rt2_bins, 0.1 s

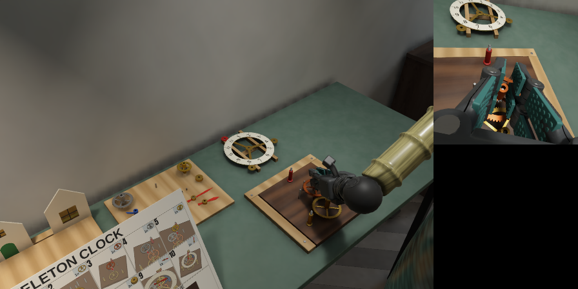R 601 -295 110, 79 -28 -55, -33 -94 0, 12. Base. Camera 79 381 918, 65 -41 -64, -56 -83 -3

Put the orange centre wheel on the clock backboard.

0 128 128 121 128 128 128 240 128 128 128
